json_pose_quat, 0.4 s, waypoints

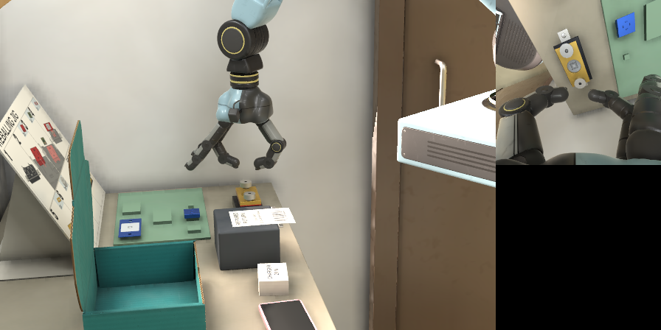R 557 252 89, 0 0 -100, 85 52 0, 32, tips 0 -29 158, 30 117 164, 0 26 160, -30 124 157. Camera -704 1350 642, 72 -62 -31, -66 -75 -3
{"arm": {"position": [0.557, 0.252, 0.089], "rotation": [0.002, 0.490, 0.871, 0.001], "gripper": 0.032, "thumb": [0.000, -0.029, 0.158], "index": [0.030, 0.117, 0.164], "middle": [0.000, 0.026, 0.160], "ring": [-0.030, 0.124, 0.157]}}

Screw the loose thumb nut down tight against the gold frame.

{"arm": {"position": [0.560, 0.251, 0.084], "rotation": [0.001, 0.071, 0.998, 0.000], "thumb": [0.000, -0.028, 0.158], "index": [0.030, 0.121, 0.160]}}
